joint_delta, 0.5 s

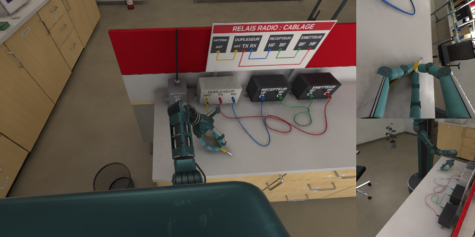R joints -92 34 72 -46 -96 166, 237 411 19, 62 -56 -55, -37 -83 42, 12, tips 0 -15 151, 12 7 150, -11 6 150. Torso joints 626. Base. Head 86 52. Camera 35 75 653, 4 61 -79, 100 -7 0

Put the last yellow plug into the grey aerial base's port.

R500498497501504503494t500503501i498499502m501500502 B500500500 E499500
